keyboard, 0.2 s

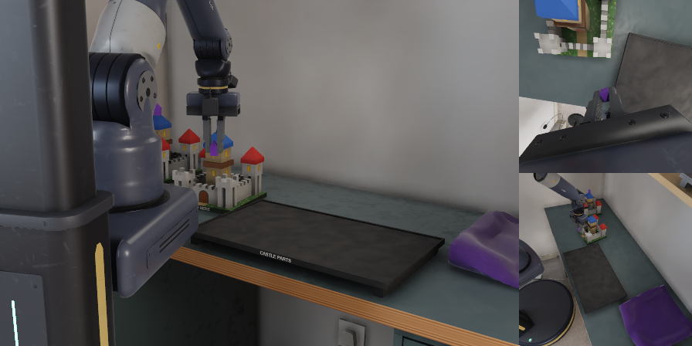R -98 295 1371, 1 100 0, 99 -1 -13, 15. Base. Camera 1202, 0 25 97, 100 -1 0

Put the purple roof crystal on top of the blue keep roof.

> r18 w39 e5 x15
